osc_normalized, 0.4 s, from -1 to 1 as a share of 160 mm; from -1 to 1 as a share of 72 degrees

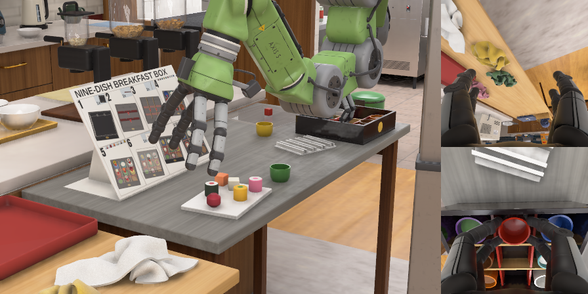R 238 -676 52, -1 0 -100, 95 -31 -1, 38, tips 19 -27 146, 18 27 146, -18 28 147, -18 -28 146. L 254 632 323, 27 26 -93, -69 72 0, 126, tips 18 74 147, 18 -74 147, -18 -74 147, -18 74 147. Base. Camera -135 1624 642, 30 -91 -28, -95 -31 0

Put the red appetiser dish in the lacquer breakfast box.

[-0.004, 0.000, -0.025, 0.000, 0.000, 0.000, 0.62, 0.000, 0.000, 0.000, 0.006, 0.004, 0.005, 0.006, 0.001, 0.001, 0.006, 0.004, 0.001, 0.001, -0.002, 0.001, 0.000, 0.000, 0.000, -1.00, 0.000, 0.000, 0.000, 0.000, 0.000, 0.000, 0.000, 0.000, 0.000, 0.000, 0.000, 0.000, 0.000, 0.000, 0.000]
